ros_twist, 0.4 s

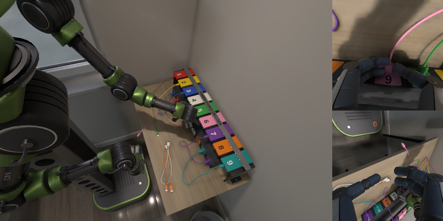R 230 -158 120, 24 53 -81, -1 84 55, 25, tips 0 -22 129, 12 20 130, -12 20 131. L 558 -13 24, 17 -4 -98, 3 100 -4, 8, tips 0 17 129, 12 -4 130, -12 -12 130. Base. Camera 254 -456 910, 20 54 -82, 94 -33 1

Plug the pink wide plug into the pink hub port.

right_twist: {linear: {x: 0.003, y: 0.000, z: -0.001}, angular: {x: 0.00, y: 0.00, z: 0.00}}
right_gripper: {position: 0.025}
right_thumb: {thumb_x: 0.000, thumb_y: 0.000, thumb_z: 0.000}
right_index: {index_x: 0.000, index_y: 0.000, index_z: 0.000}
right_middle: {middle_x: 0.000, middle_y: 0.000, middle_z: 0.000}
left_twist: {linear: {x: -0.009, y: 0.001, z: -0.002}, angular: {x: 0.00, y: 0.00, z: 0.00}}
left_gripper: {position: 0.020}
left_thumb: {thumb_x: 0.000, thumb_y: 0.014, thumb_z: 0.005}
left_index: {index_x: 0.000, index_y: -0.046, index_z: 0.004}
left_middle: {middle_x: 0.000, middle_y: -0.020, middle_z: 0.002}
cmd_vel: {linear: {x: 0.001, y: 0.000}, angular: {z: 0.000}}
